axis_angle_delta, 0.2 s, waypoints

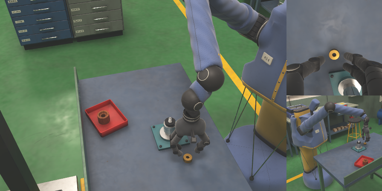R 814 114 929, -1 -1 -100, 81 -59 0, 48, tips 0 -36 177, 15 34 178, -15 34 178. Base. Camera 1358 668 1886, -40 -64 -66, -82 57 -5

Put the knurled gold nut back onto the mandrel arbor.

position: 0.0 0.0 -0.5; rotation: 0.75 -0.60 0.29 0.5; thumb: 0.0 0.0 0.0; middle: 0.0 0.0 0.0
base: 0.0 0.0 0.0
